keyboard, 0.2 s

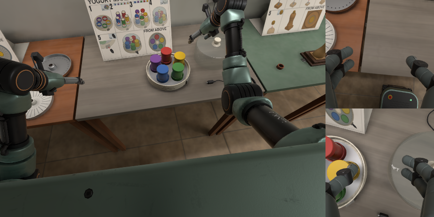R 174 466 634, -22 86 45, 88 -3 48, 71, tips 0 -45 145, 12 43 147, -12 44 146. L -359 437 330, -12 84 53, 98 0 22, 86, tips 0 52 145, 12 -51 147, -12 -51 147. Base. Camera 638, 0 89 47, 100 0 0

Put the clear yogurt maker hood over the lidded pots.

R> d32 r1 w17 e8 j1
